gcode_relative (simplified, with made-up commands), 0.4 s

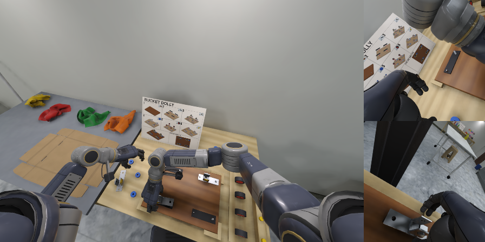R 213 115 72, -2 -5 -100, -94 34 0, 52, tips 15 13 125, 24 80 125, 6 80 125, -10 40 65, -22 39 57. L 360 240 152, 0 0 -100, -64 76 0, 51, tips 15 -14 124, 24 -80 126, 7 -80 125, -10 -40 66, -21 -39 59. Base. Head 0 49. Camera 111 2 759, 66 0 -75, 0 -100 0

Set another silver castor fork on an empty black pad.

T1 G91 G1 X23.1 Y-35.3 Z40.3 A0.0 B-0.1 C-11.8 S51.5
T1 M100 (little) 0.7 -0.1 2.2
T2 G91 G1 X0.0 Y0.0 Z0.0 A0.0 B0.0 C0.0 S51.3
